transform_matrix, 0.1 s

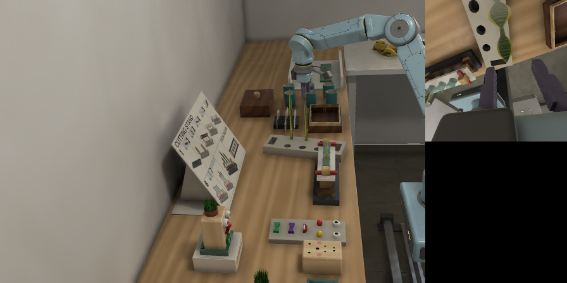R 505 -304 234, 0 0 -100, -21 -98 0, 44. Camera 439 1421 959, 22 -86 -46, -98 -19 -11
matrix: 0.978 -0.208 0.005 0.505 -0.208 -0.978 -0.005 -0.304 0.005 0.004 -1.000 0.234; gripper: 0.044

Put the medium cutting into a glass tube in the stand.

matrix: 0.976 -0.220 0.004 0.505 -0.220 -0.976 -0.003 -0.303 0.004 0.003 -1.000 0.209
